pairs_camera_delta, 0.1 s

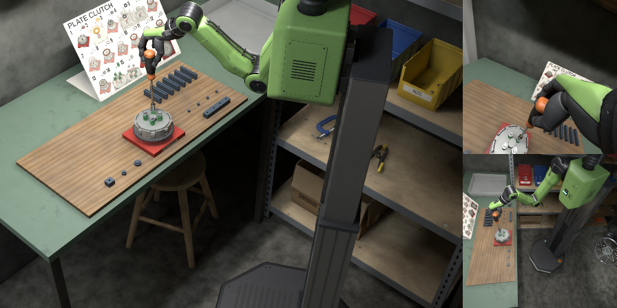R -250 -290 1975, -23 77 59, -73 -54 42, 25, tips 14 27 124, 24 66 125, 7 68 124, -10 43 56. Base. Camera 2317, 4 -73 -69

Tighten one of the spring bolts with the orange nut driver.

position x=+0 y=+0 z=+1 rotation rx=-1.2 ry=+0.5 rz=+1.2 grip=-15 thumb thumb_x=+13 thumb_y=+33 thumb_z=-13 index index_x=-3 index_y=-16 index_z=-5 middle middle_x=-1 middle_y=-16 middle_z=-5 ring ring_x=+0 ring_y=+0 ring_z=+0 | base forward=+0 left=+0 turn_left=+0.0
